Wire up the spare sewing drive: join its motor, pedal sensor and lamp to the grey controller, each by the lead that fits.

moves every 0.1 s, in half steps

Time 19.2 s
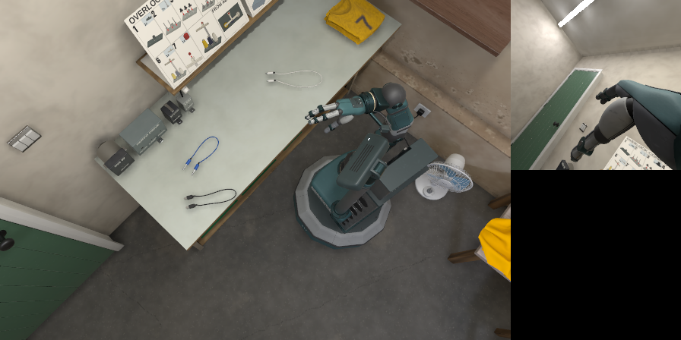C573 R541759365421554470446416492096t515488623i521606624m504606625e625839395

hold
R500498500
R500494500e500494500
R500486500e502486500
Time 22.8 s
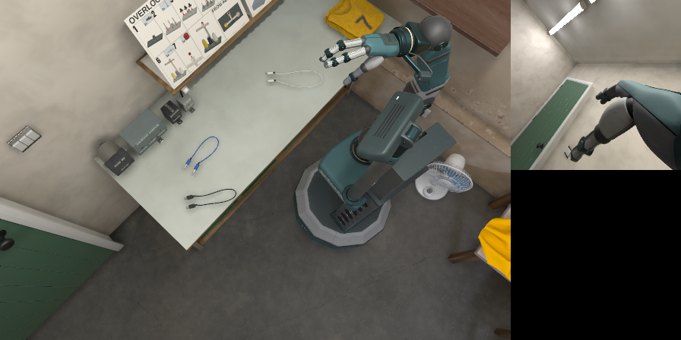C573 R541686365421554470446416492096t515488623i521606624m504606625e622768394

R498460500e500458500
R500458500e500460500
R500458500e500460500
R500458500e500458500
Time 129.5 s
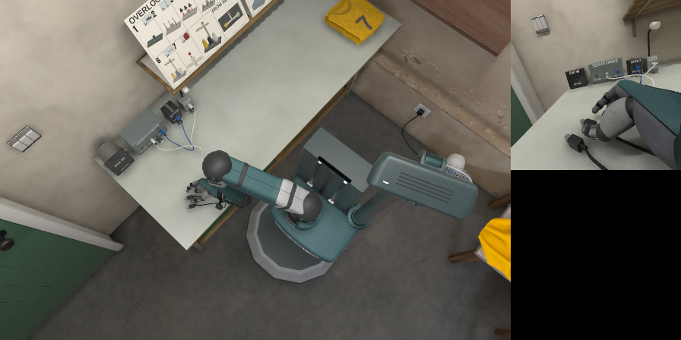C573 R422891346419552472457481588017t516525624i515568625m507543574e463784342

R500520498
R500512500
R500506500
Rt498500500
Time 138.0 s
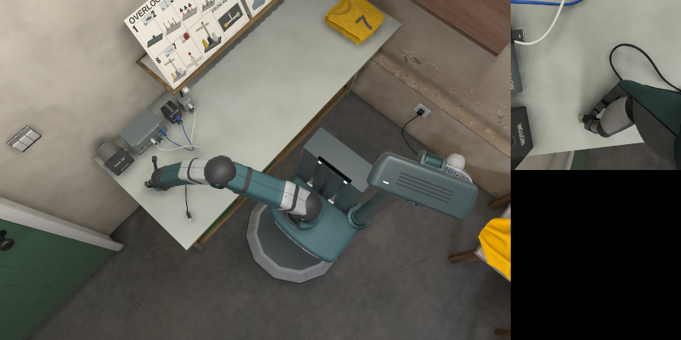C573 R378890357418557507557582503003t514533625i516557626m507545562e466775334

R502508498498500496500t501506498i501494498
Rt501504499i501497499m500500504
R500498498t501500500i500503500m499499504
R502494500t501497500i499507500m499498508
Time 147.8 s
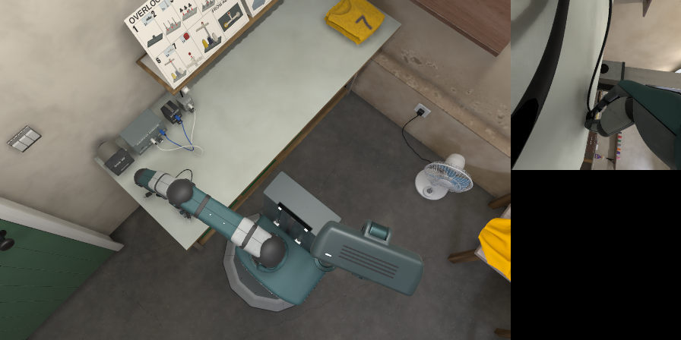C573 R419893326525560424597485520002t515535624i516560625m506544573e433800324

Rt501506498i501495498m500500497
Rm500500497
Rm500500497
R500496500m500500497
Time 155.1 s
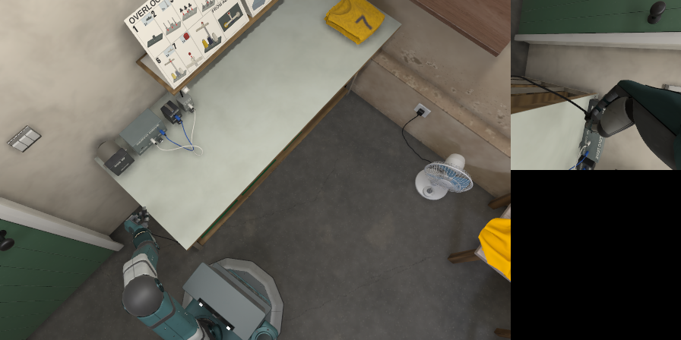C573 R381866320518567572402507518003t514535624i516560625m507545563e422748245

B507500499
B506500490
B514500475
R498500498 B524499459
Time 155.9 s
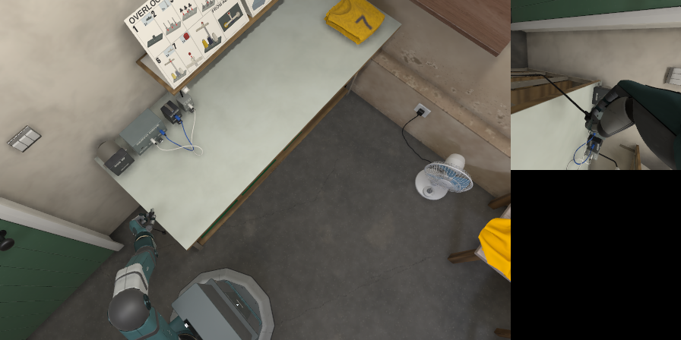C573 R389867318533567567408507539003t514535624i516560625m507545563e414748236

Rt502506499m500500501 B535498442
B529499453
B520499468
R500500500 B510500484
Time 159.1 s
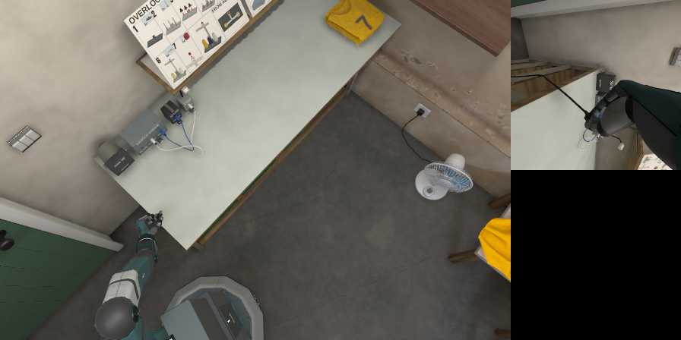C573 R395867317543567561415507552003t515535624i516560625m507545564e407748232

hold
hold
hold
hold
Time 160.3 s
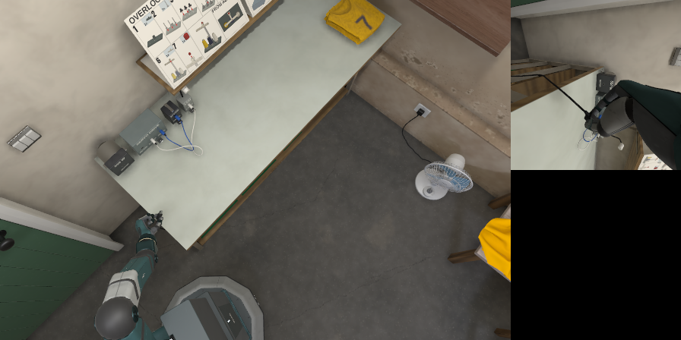C573 R395867317543567561415507552003t515535624i516560625m507545564e407748232

hold
hold
hold
hold
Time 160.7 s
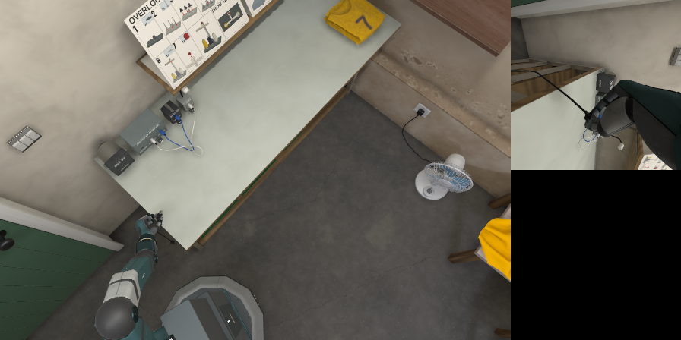C573 R395867317543567561415507552003t515535624i516560625m507545564e407748232

hold
hold
hold
hold
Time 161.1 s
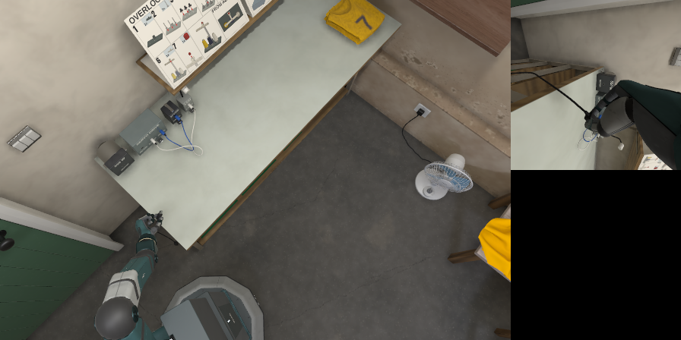C573 R395867317543567561415507552003t515535624i516560625m507545564e407748232

hold
hold
hold
hold
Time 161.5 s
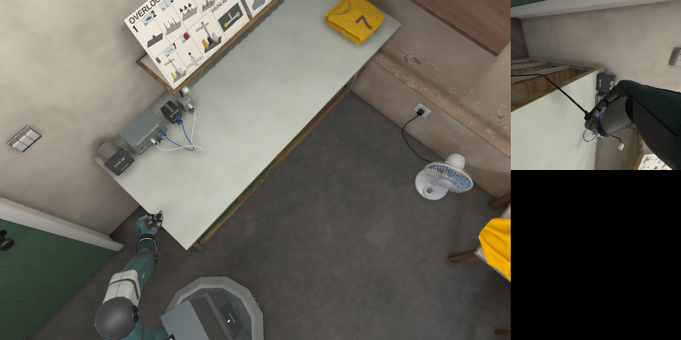C573 R395867317543567561415507552003t515535624i516560625m507545564e407748232

hold
hold
hold
hold
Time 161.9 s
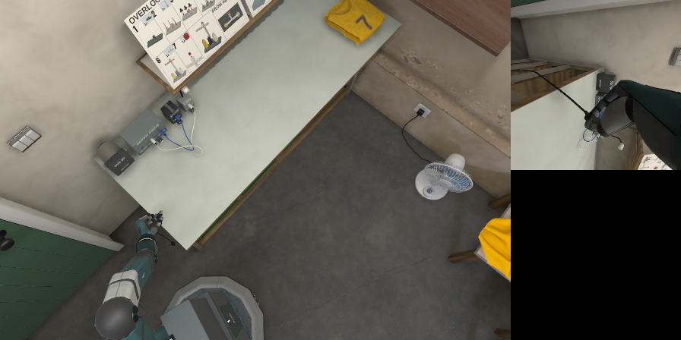C573 R395867317543567561415507552003t515535624i516560625m507545564e407748232

hold
hold
hold
hold
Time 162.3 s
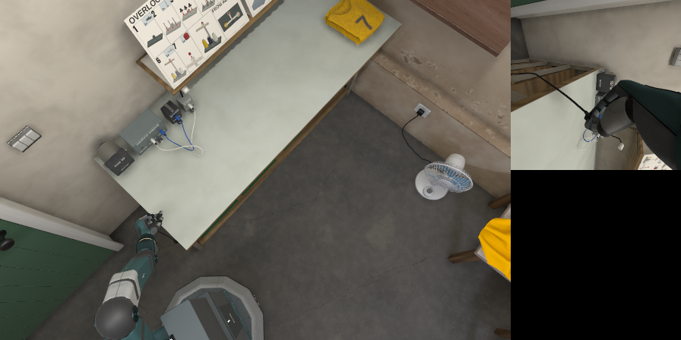C573 R395867317543567561415507552003t515535624i516560625m507545564e407748232

hold
hold
hold
hold
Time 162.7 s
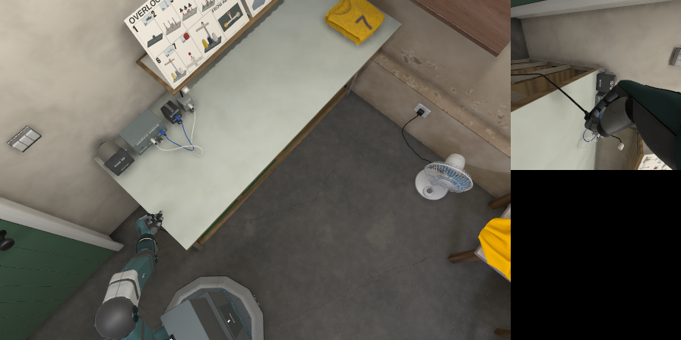C573 R395867317543567561415507552003t515535624i516560625m507545564e407748232

hold
hold
hold
hold
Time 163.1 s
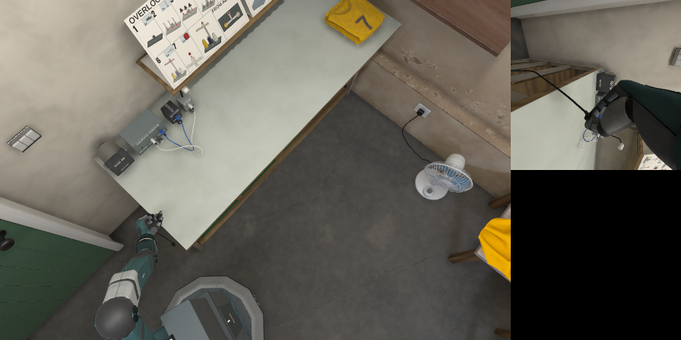C573 R395867317543567561415507552003t515535624i516560625m507545564e407748232

hold
hold
hold
hold
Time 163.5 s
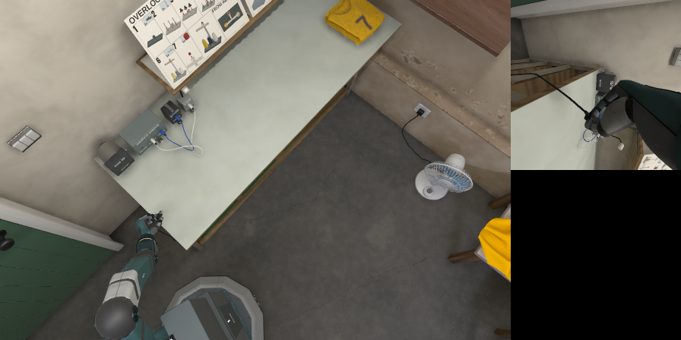C573 R395867317543567561415507552003t515535624i516560625m507545564e407748232

hold
hold
hold
hold
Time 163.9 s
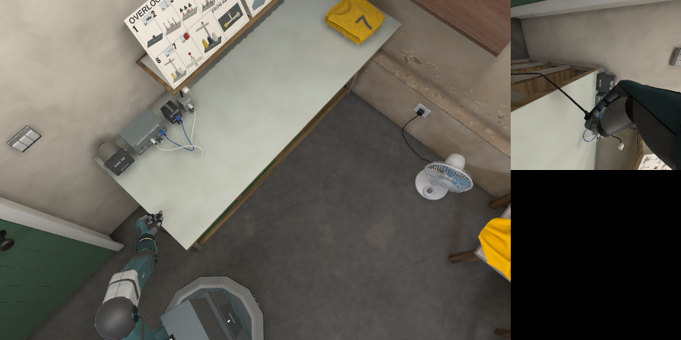C573 R395867317543567561415507552003t515535624i516560625m507545564e407748232

hold
hold
hold
hold
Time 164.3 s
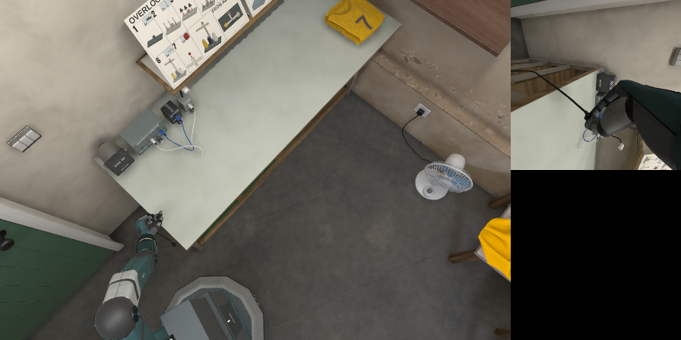C573 R395867317543567561415507552003t515535624i516560625m507545564e407748232

hold
hold
hold
hold
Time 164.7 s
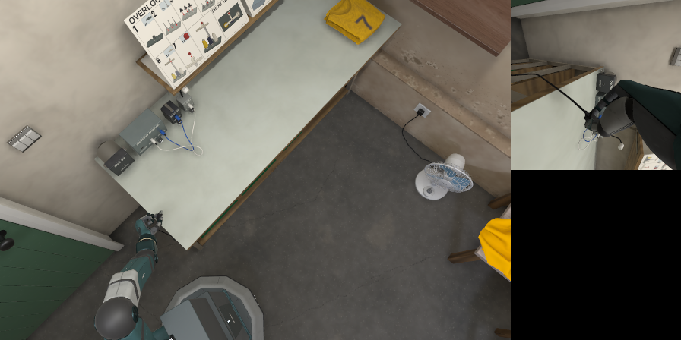C573 R395867317543567561415507552003t515535624i516560625m507545564e407748232

hold
hold
hold
hold
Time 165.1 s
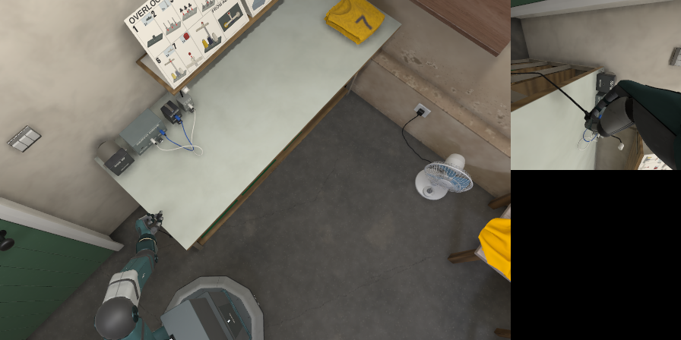C573 R395867317543567561415507552003t515535624i516560625m507545564e407748232

hold
hold
hold
hold
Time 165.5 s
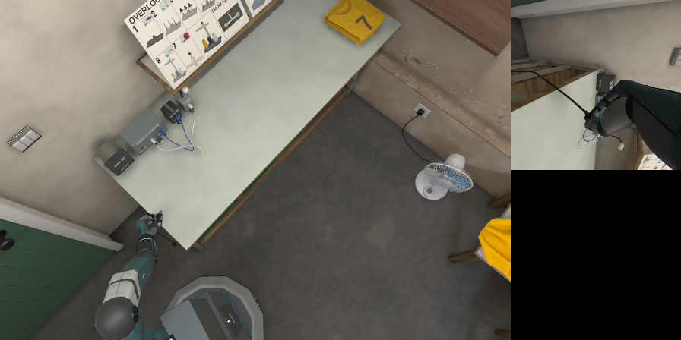C573 R395867317543567561415507552003t515535624i516560625m507545564e407748232

hold
hold
hold
hold
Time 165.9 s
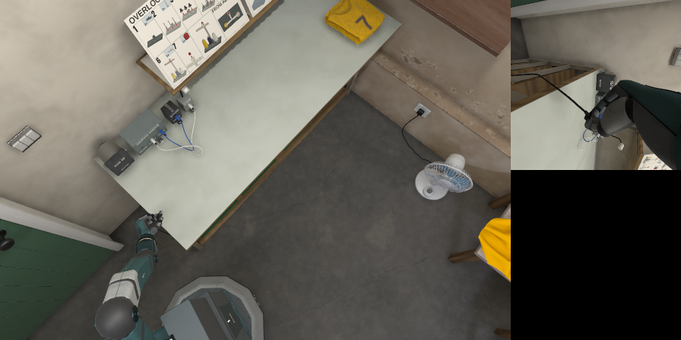C573 R395867317543567561415507552003t515535624i516560625m507545564e407748232

hold
hold
hold
hold
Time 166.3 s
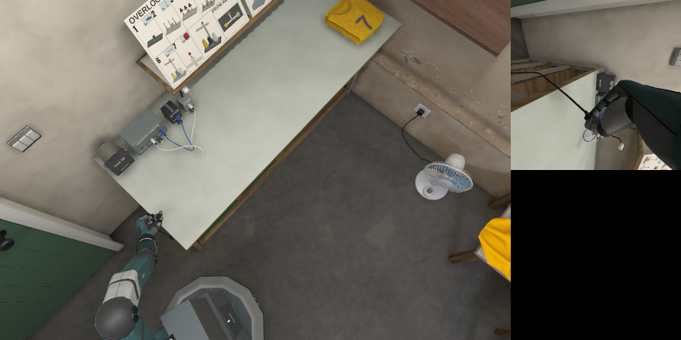C573 R395867317543567561415507552003t515535624i516560625m507545564e407748232

hold
hold
hold
hold
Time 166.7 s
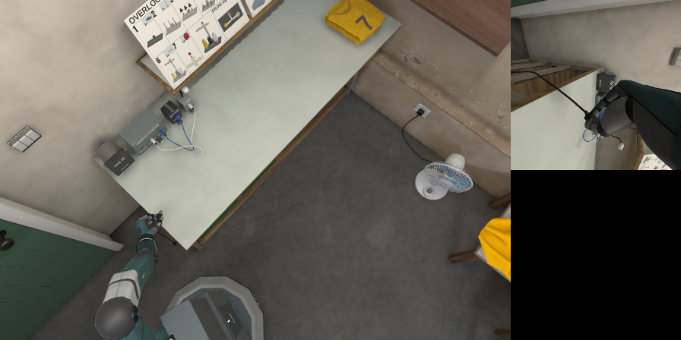C573 R395867317543567561415507552003t515535624i516560625m507545564e407748232

hold
hold
hold
hold
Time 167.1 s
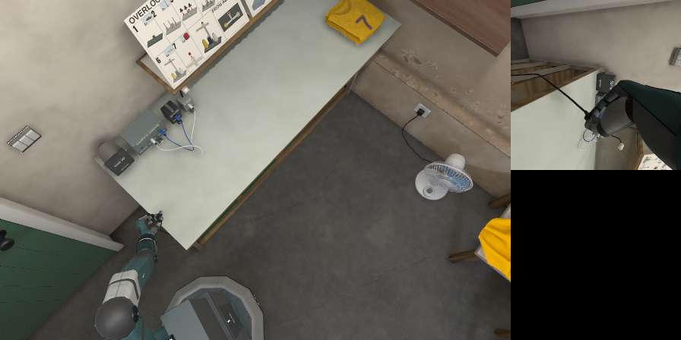C573 R395867317543567561415507552003t515535624i516560625m507545564e407748232

hold
hold
hold
hold
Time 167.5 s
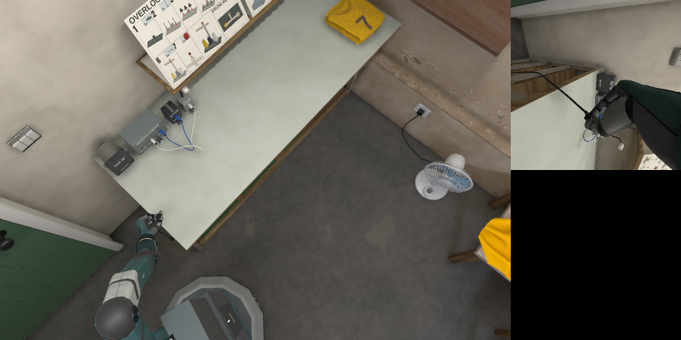C573 R395867317543567561415507552003t515535624i516560625m507545564e407748232

hold
hold
hold
hold
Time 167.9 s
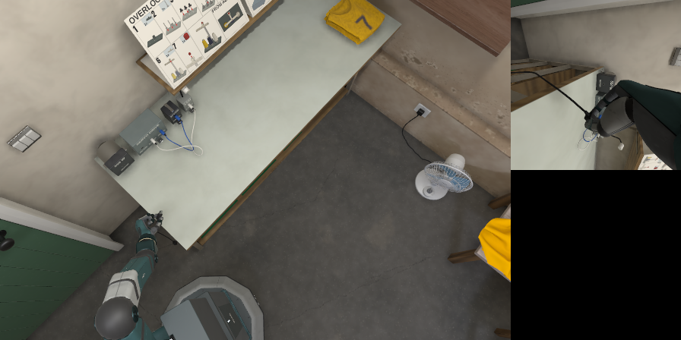C573 R395867317543567561415507552003t515535624i516560625m507545564e407748232

hold
hold
hold
hold
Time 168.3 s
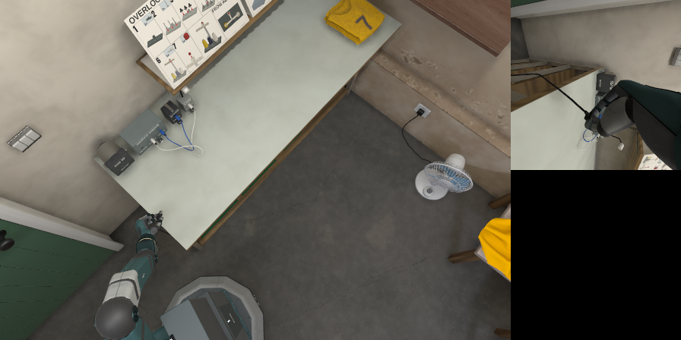C573 R395867317543567561415507552003t515535624i516560625m507545564e407748232

hold
hold
hold
hold
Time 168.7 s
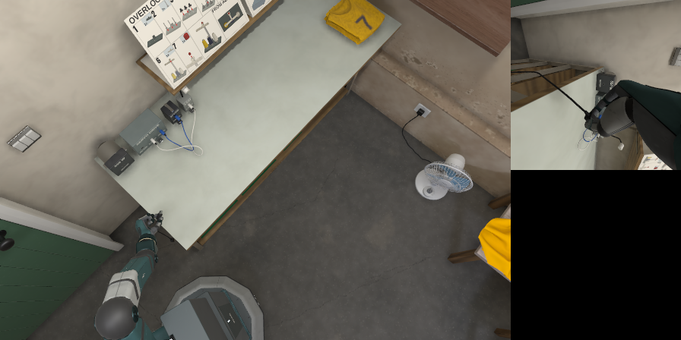C573 R395867317543567561415507552003t515535624i516560625m507545564e407748232

Rt499506498
hold
hold
hold
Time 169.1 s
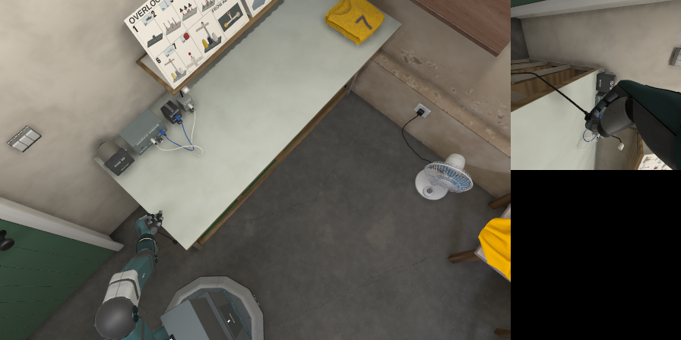C573 R395867317543567561415507552002t514535624i516560625m507545564e407748232

hold
hold
hold
hold
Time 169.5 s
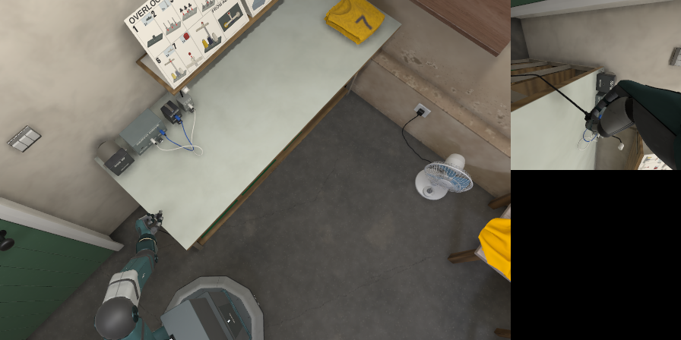C573 R395867317543567561415507552002t513535624i516560625m507545564e407748232

hold
hold
hold
Rt502506499i501495499
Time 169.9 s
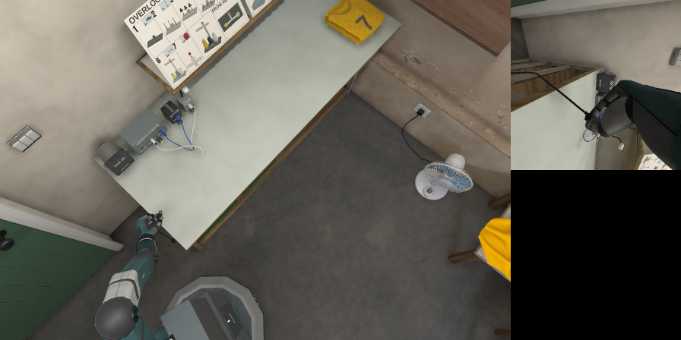C573 R395867317543567561415507552002t513535624i516560625m507545564e407748232

hold
hold
hold
hold
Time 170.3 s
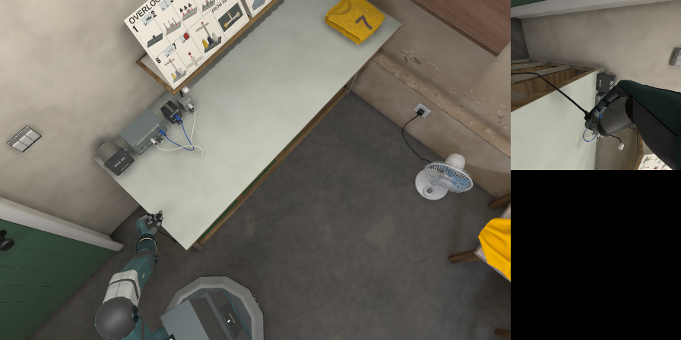C573 R395867317543567561415507552002t515536624i516561625m507545564e407748232

hold
hold
hold
hold
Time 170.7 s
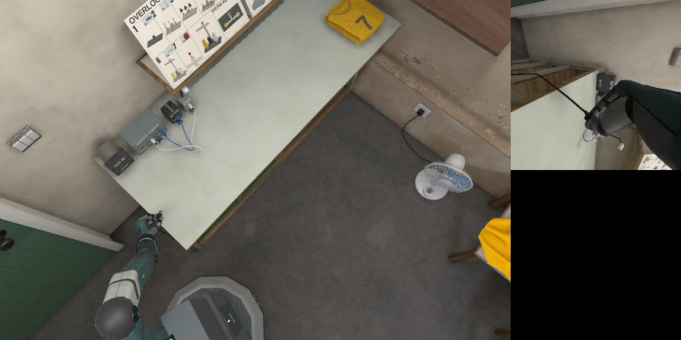C573 R395867317543567561415507552002t515536624i516561625m507545564e407748232

hold
hold
hold
R500492500t501507498i501492498
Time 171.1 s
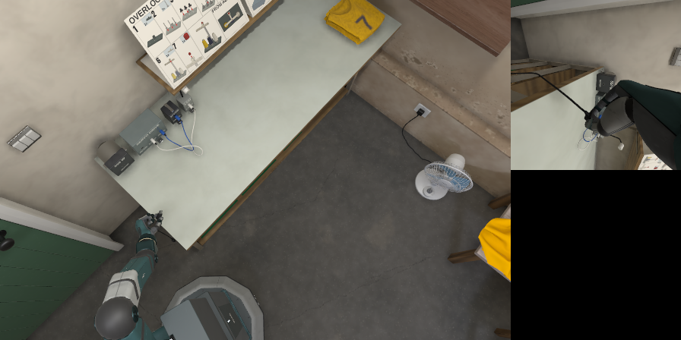C573 R395867317543567561415507552002t515536624i516561625m507545564e407748232

R500484500t501508497i501491497m500500499
R498474500t501509497i501490497
R498464500
R498454500m500500499
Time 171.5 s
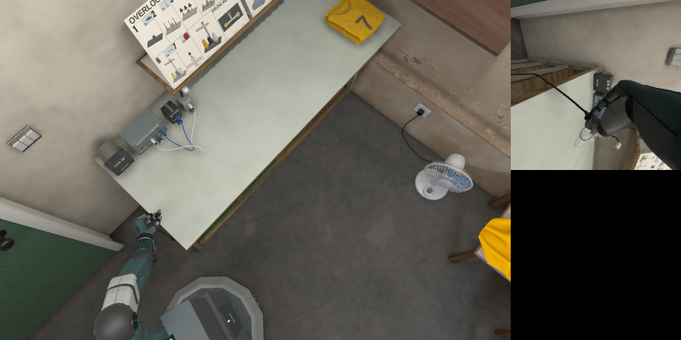C573 R395861317543567561415507552002t515536624i516560625m507545563e408746227

R498444500
R498434502
R498424502
R498414502500500500500
